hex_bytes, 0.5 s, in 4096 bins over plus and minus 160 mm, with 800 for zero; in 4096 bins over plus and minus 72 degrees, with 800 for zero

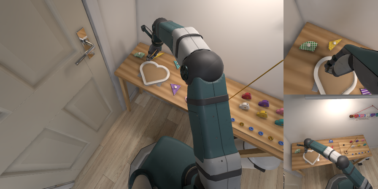R 43 609 575, -50 83 -24, 61 53 59, 0, tips 14 40 124, 23 48 125, 7 52 125. Camera 689, 0 89 46, 100 0 0

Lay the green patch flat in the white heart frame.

B988EE8116BF62D38EB737FE72A8098028D37F88008BE7FF
